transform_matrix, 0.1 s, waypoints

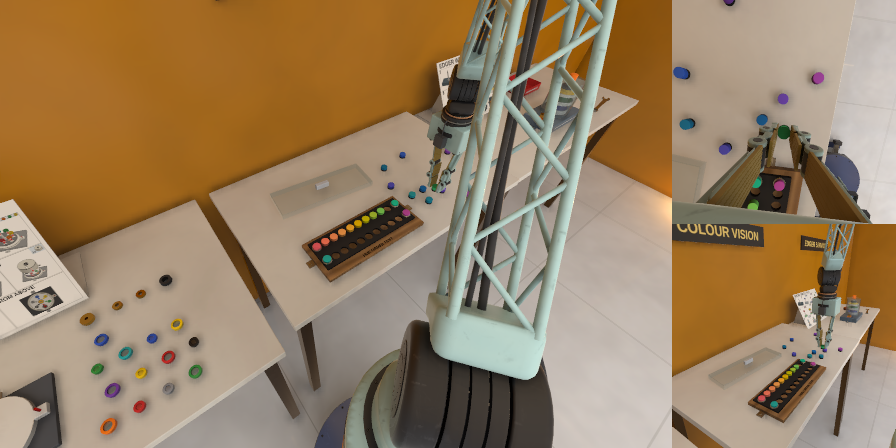R 489 -574 943, 0 -2 -100, -100 0 0, 23. Camera 43 165 1645, 53 -38 -76, -58 -81 0
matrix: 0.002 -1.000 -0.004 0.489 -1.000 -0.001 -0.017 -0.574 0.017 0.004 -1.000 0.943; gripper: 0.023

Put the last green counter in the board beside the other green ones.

matrix: 0.002 -1.000 0.003 0.509 -1.000 -0.002 0.002 -0.492 -0.002 -0.003 -1.000 0.942; gripper: 0.000
